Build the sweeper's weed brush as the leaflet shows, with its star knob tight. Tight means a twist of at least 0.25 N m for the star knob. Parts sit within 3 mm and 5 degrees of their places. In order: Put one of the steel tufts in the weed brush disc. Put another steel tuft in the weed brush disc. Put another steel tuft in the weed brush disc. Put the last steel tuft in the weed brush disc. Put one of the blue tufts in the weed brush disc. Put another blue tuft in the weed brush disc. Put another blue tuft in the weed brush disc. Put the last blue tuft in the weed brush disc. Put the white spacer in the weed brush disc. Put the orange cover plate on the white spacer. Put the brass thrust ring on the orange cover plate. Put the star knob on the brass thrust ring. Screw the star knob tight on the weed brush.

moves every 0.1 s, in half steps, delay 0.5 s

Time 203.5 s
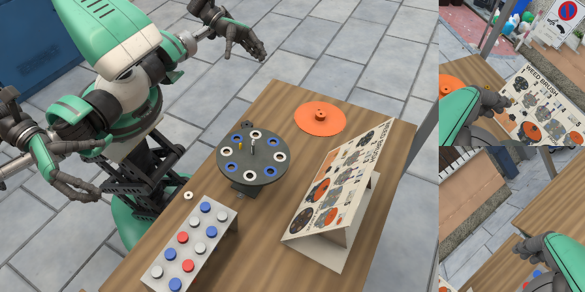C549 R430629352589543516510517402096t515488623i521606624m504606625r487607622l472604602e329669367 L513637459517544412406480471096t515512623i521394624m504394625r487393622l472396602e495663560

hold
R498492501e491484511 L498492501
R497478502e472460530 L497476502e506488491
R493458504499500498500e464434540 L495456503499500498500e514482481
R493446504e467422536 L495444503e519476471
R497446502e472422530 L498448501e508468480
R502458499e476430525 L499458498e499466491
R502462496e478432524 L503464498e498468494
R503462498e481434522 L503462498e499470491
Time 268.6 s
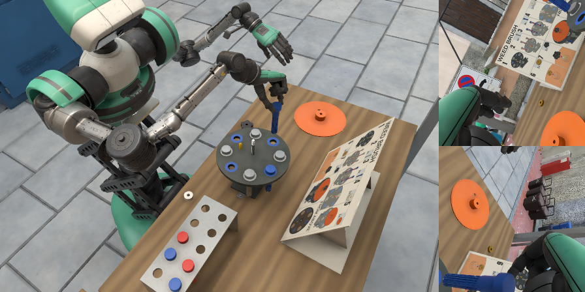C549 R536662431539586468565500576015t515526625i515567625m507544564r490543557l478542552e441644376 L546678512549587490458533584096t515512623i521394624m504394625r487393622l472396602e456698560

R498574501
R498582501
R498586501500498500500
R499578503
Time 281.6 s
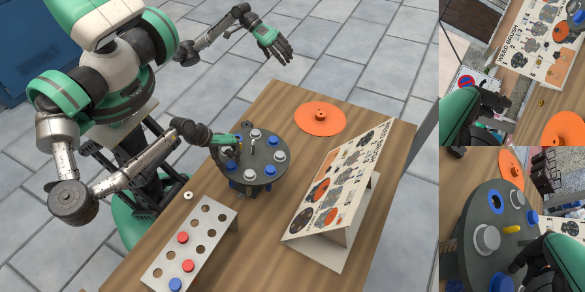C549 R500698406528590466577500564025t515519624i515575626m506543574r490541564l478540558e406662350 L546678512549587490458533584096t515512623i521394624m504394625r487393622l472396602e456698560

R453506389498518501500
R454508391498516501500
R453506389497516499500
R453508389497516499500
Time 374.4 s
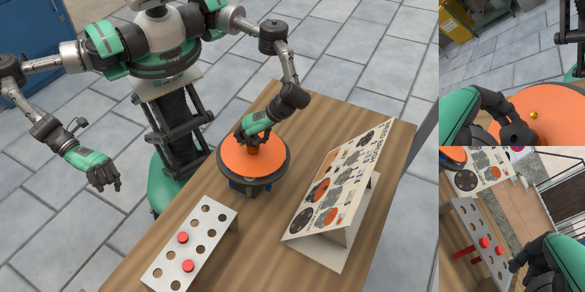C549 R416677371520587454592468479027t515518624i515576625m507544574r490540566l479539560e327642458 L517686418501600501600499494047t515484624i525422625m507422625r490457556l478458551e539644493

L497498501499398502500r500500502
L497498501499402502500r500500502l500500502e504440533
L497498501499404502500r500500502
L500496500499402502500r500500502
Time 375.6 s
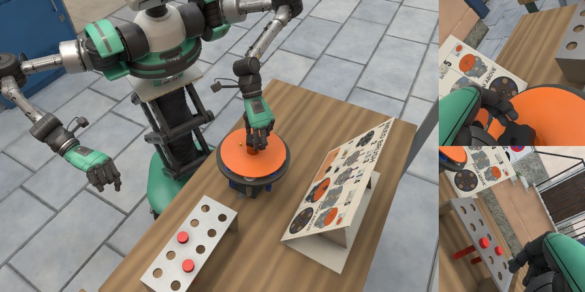C549 R416677371520587454592468479027t515518624i515576625m507544574r490540566l479539560e327642458 L517686418498600501465499594055t515488624i524418625m507418625r490459565l478461559e551625516

L498502503503388499500
L495502504503398499500
L498502503502416501500e449526453
L499500502500442500500
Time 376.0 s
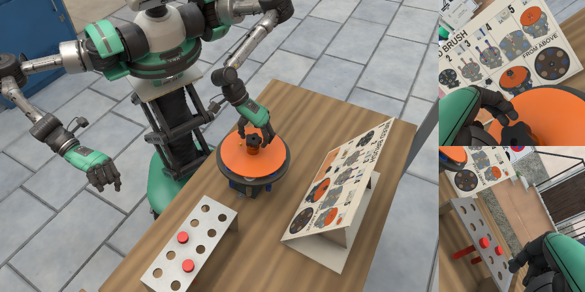C549 R416677371520587454592468479027t515518624i515576625m507544574r490540566l479539560e327642458 L517686418499600499407499536055t515488624i524418625m507418625r490460566l478461559e541621502

L499500502500470500500
hold
hold
hold
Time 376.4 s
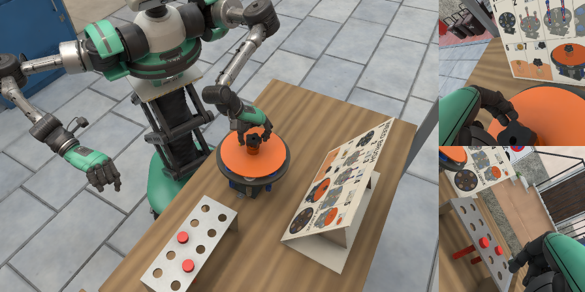C549 R416677371520587454592468479027t515518624i515576625m507544574r490540566l479539560e327642458 L517686418500600499406500466055t515488624i524418625m507418625r490460566l478461559e528625488

hold
hold
L500498500
hold
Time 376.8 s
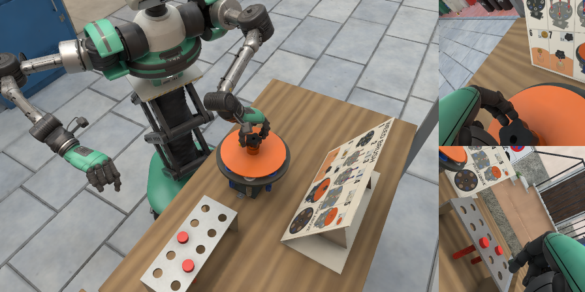C549 R416677371520587454592468479027t515518624i515576625m507544574r490540566l479539560e327642458 L517686419500600499415500448055t515488624i524418625m507418625r490460566l478461559e523627485

L500498500
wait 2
L500500500500502500500t500495500i500505500m500505500
L500500500502506501500
L501498503503512499500t500495500i500505500m500505500
L501498503500520500500t500496500i500505500m500505500
L500498500500532500500t500501500i500505500m500505500
L500498500500546500500t499499500i500501500m500501500
L498498499500564500500t500491499i500503499m500503499r500500499l501499499e534474534
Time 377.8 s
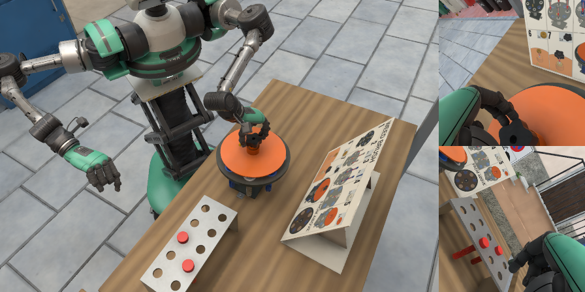C549 R416677371520587454592468479027t515518624i515576625m507544574r490540566l479539560e327642458 L517686418500600499414500449050t515486624i524421625m507421625r490460566l478461559e523627485

L498498499499582502500t501484498i499506499m500506498r500500497l501500497
L498498499499600502500t501480496i499509498m499509497l501500497
L500496500497610501500t501482496i499510498r500500497l501500497e566484569
L500496500498616499500t501482496i499511498m500511497r500500497l501500497
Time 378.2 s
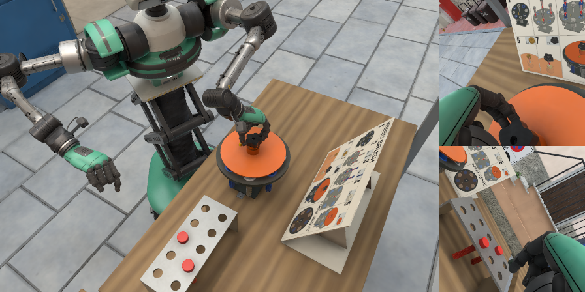C549 R416677371520587454592468479027t515518624i515576625m507544574r490540566l479539560e327642458 L517686419500600500407500464045t515485624i524425626m507425626r490460566l478461559e526626486

L500496500498616499500r500500497e566504581
L500496500499616502500r500500497l500500498
L500496500499616502500e553522575
L500496500497612501500t501481496r499499498l500499498
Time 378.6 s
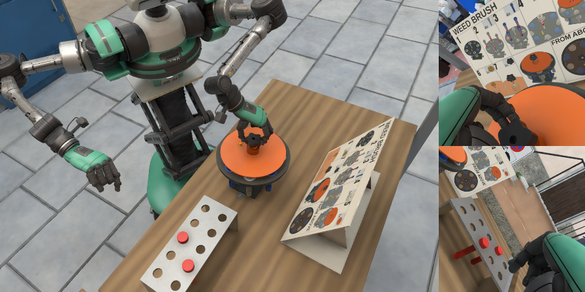C549 R416677371520587454592467479027t515518624i515576625m507544574r490540566l479539560e327642458 L517686418499600500403499522042t515482624i523424625m506424625r490460563l479461557e534622495

L500496500497606501500
L501496498497600501500
L501496498497596501500t500481496r500499498l500499499
L501498498497594501500
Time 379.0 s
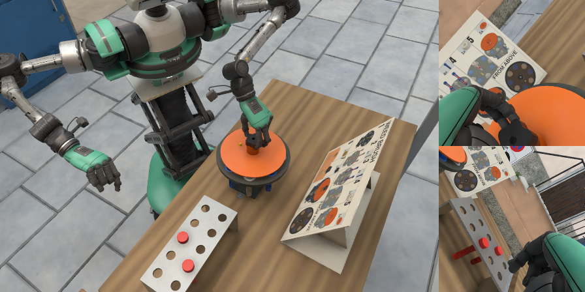C549 R416677371520587454592467479027t515518624i515576625m507544574r490540566l479539560e327642458 L517686418499600501448499585042t516483624i523425625m506425625r491460559l479461554e548622510

L501498498500596500500
L500498500500602500500r500498499l500499499
L500500500500608500500
L500500500500614500500
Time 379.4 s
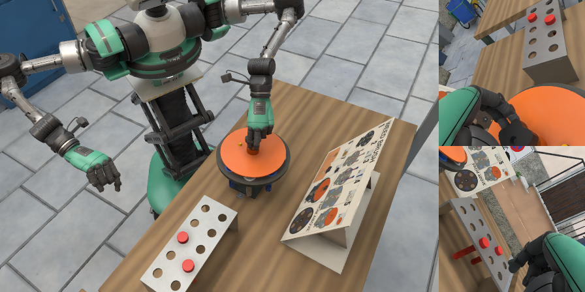C549 R416677371520587454592468479027t515518624i515576625m507544574r490540566l479539560e327642458 L517686418499600501517499599042t516483624i523426625m506426625r490460558l479460552e555629520

L500500500500618500500e436516400
L500500500502616501500
L499500502503600499500
L497500501503576499500t498482496
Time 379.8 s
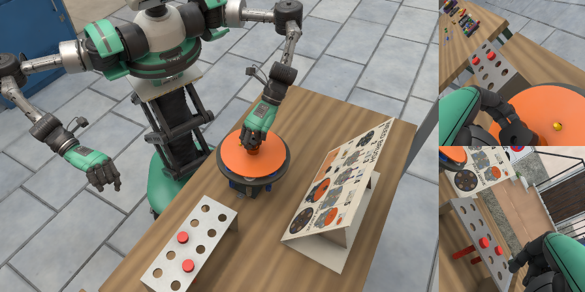C549 R416677371520587454592468479027t515518624i515576625m507544574r490540566l479539560e327642458 L517686418500600500575500566042t516483624i524425625m506425625r490458556l478458551e554639516

L499500502503546499500
hold
L499500502
hold
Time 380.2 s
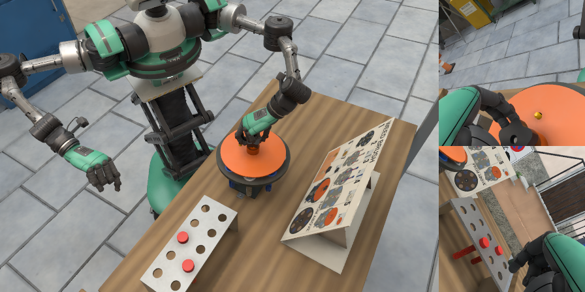C549 R416677371520587454592468479027t515518624i515576625m507544574r490540566l479539560e327642458 L517686418499600500600501495042t517482624i524425625m506425625r490457556l478458551e544644498

hold
hold
hold
hold
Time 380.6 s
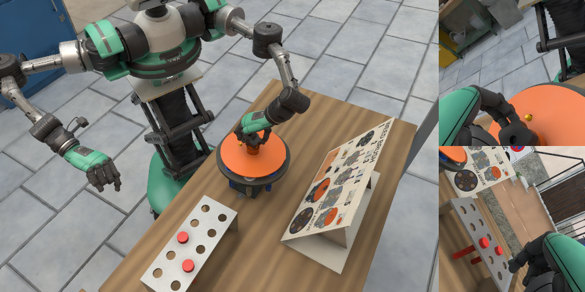C549 R416677371520587454592468479027t515518624i515576625m507544574r490540566l479539560e327642458 L517686418499600500595501468042t515482624i524425625m506425625r490457556l478458551e534644489

hold
L498500499500496500500t499489499i500505500m500505499
L498500499500492500500t500499500i500501500m500501500
L500500500500484500500t500501500i500499500m500499500
L500500500500472500500t500501500i499498500m500498500e530496527
L500500500500452500500t500501500i499497500m500498500
L502498501499434502500t501502500i500497500m500497500
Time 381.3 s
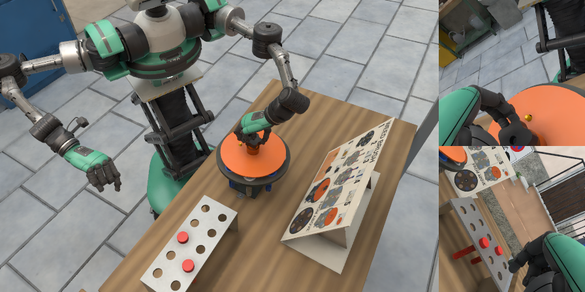C549 R416677371520587454592468479027t515518624i515576625m507544574r490540566l479539560e327642458 L517686418500600501595500468042t515483624i524425625m506425625r490457556l478458551e533644488

L502500501499414502500t501504500i500495500m500495500r500501502l500501501
L502498501499400502500t500503500r500502506l501502505e568492593
L502496501499394502500i500498500r500501505l500502504
L502496501499392502500r500501503l500500504
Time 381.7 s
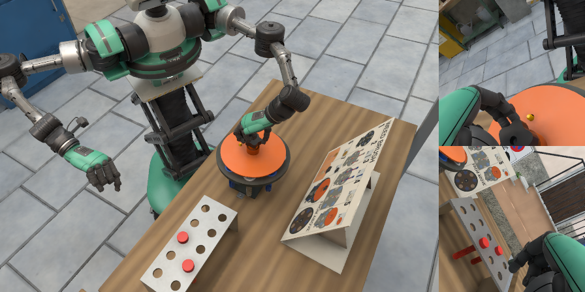C549 R416677371520587454592468479027t515518624i515576625m507544574r490540566l479539560e327642458 L517686418500600501598500479046t515485624i524424625m507423626r490457556l478458551e536644491

L499498502499396502500r500500502l500501504e530462567
L497498501499400502500l501501504
L498496499499404502500r500500502
L498498499499406502500r500500502
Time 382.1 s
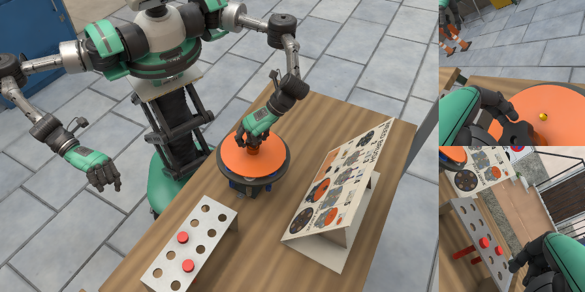C549 R416677371520587454592468479027t515518624i515576625m507544574r490540566l479539560e327642458 L517686418500600501594500533054t515488624i524419626m507419626r490459558l478459552e549644505

L497498501500404500500r500500502l500500501e485448494
L497500501502400501500r500500502
L498498499502396501500e469458458
L499498497502394501500r500501501
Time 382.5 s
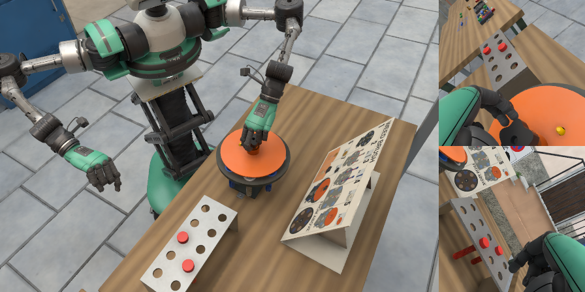C549 R416677371520587454592468479027t515518624i515576625m507544574r490540566l479539560e327642458 L517686418499600501550500587055t515489624i524418626m507418626r490459562l478461558e555636519

L501498498501392498500e448468430
L500500500503390499500
L499500502503398499500
L497500501503416499500e447498436
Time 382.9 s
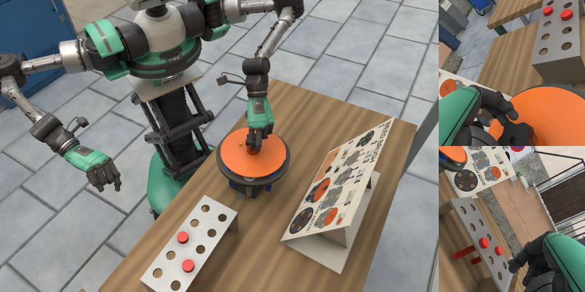C549 R416677371520587454592468479027t515518624i515576625m507544574r490540566l479539560e327642458 L517686419499600500486500599055t515489624i524418626m507418626r490459565l479461560e553627519

L499500502503440499500
L499500502503470499500
hold
hold
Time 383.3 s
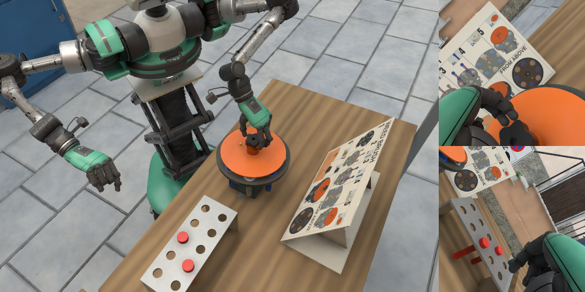C549 R416677371520587454592468479027t515518624i515576625m507544574r490540566l479539560e327642458 L517686418499600499424499565055t515489624i524418626m507418626r490460566l479461560e545621507

L500500500500500500500
hold
L500500500t500495500i500505500m500505500
L503500502500504500500
